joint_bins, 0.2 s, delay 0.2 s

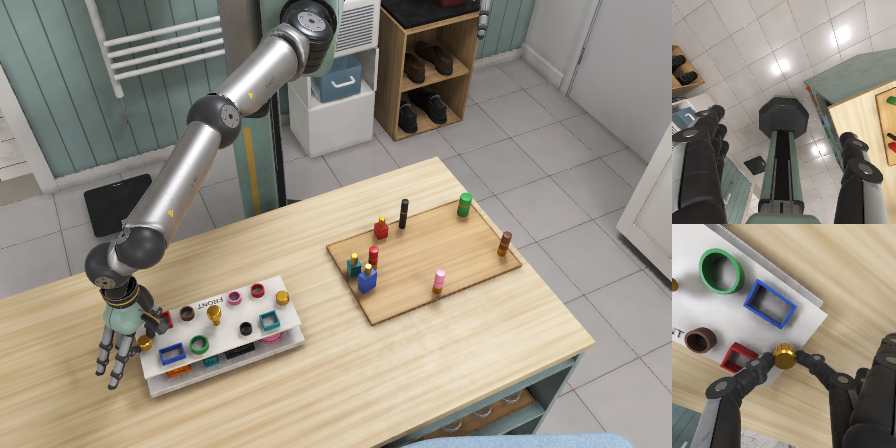R joints 69 115 -126 25 -69 53 122, -171 -845 89, 0 0 -100, -41 -91 0, 21, tips 0 -19 146, 23 104 128, 0 19 149, -23 91 139. L joints 143 10 -119 97 -67 50 -96, 484 29 315, 0 0 -100, 0 -100 0, 126, tips 0 76 145, 23 -74 147, 0 -74 147, -23 -74 147. Torso joints 725. Base. Camera 256 -1425 1122, -6 66 -75, 100 10 0

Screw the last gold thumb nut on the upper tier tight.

128 128 128 128 128 128 128 41 128 122 130 128 128 129 128 131 129 128 127 130 128 128 128 128 128 128 128 255 128 128 128 128 128 128 128 128 128 128 128 128 128 128 128 128
